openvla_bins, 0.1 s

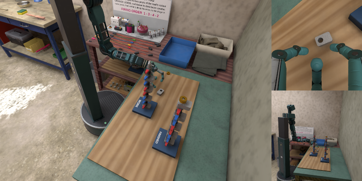R 159 -58 1117, 50 81 32, -86 40 32, 49, tips 0 -32 147, 39 23 153, 19 -11 99. Base. Camera 842, 2 -68 -73

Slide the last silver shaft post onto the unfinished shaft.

128 128 128 128 128 128 85 128 128 128 128 128 128 128 128 128 128 128 128
